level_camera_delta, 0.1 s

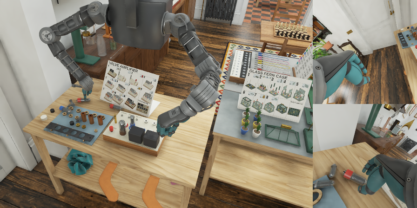R -485 1057 1359, -18 98 -1, -7 0 100, 44, tips 15 17 124, 24 77 126, 6 76 125, -10 40 66. L 55 647 611, -5 100 0, 98 5 18, 4, tips 15 -33 124, 16 -61 125, 7 -43 74, -10 -40 66. Base. Camera 1936, 2 63 77, 100 -3 0

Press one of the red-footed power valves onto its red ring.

R491504506499497501501t500500500m500500500r500500500 L500500500500500500501t500500500i499501500m500500500r500500500 B500500500
